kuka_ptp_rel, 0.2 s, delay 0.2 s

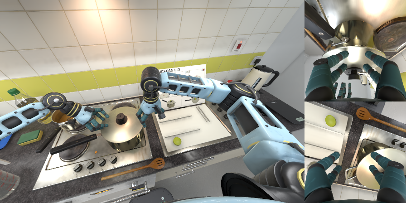R joints 81 36 -76 113 -94 101 149, 414 -90 214, 2 1 -100, -28 96 0, 70, tips 19 -43 131, 19 43 131, -19 43 131, -19 -43 131. L joints 82 56 -90 97 -66 64 30, 489 146 165, -1 -57 -82, 100 -4 1, 37, tips 17 30 131, 19 -22 129, -19 -28 131, -19 28 131. Torso joints 819. Base. Camera 130 -21 620, 68 -19 -71, -26 -97 0

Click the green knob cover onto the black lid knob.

R: PTP_REL {A1 -5.09, A2 9.69, A3 -1.54, A4 5.43, A5 -4.28, A6 -5.10, A7 -0.58}
R: GRIP(70.0)
L: PTP_REL {A1 -0.02, A2 -0.05, A3 0.00, A4 -0.09, A5 0.02, A6 0.02, A7 -0.05}
L: GRIP(41.2)
